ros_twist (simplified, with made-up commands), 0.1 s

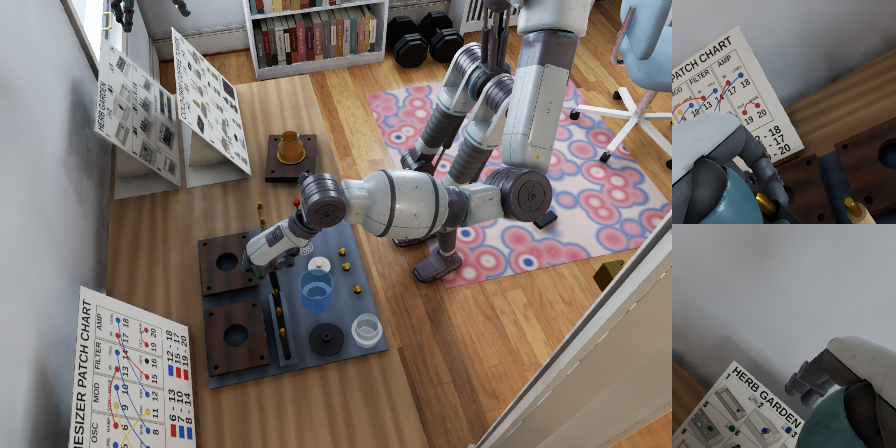R 817 -219 463, 0 0 -100, 100 0 0, 119, tips 21 -14 152, 30 130 154, 6 130 155. L 771 390 162, 4 0 -100, -100 0 -4, 3, tips 24 -41 133, 28 -73 135, 9 -55 79. Base. Camera 881 1011 1162, -24 -55 -80, -91 41 -1

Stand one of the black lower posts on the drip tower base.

right_twist: {linear: {x: 0.000, y: 0.000, z: 0.000}, angular: {x: 0.00, y: 0.00, z: 0.00}}
right_gripper: {position: 0.119}
right_thumb: {thumb_x: 0.000, thumb_y: 0.000, thumb_z: 0.000}
right_index: {index_x: 0.000, index_y: 0.000, index_z: 0.000}
right_middle: {middle_x: 0.000, middle_y: 0.000, middle_z: 0.000}
left_twist: {linear: {x: 0.000, y: 0.000, z: 0.065}, angular: {x: 0.00, y: 0.00, z: 0.00}}
left_gripper: {position: 0.000}
left_thumb: {thumb_x: 0.000, thumb_y: 0.000, thumb_z: 0.000}
left_index: {index_x: 0.000, index_y: 0.000, index_z: 0.000}
left_middle: {middle_x: 0.000, middle_y: 0.000, middle_z: 0.000}
cmd_vel: {linear: {x: 0.000, y: 0.000}, angular: {z: 0.00}}
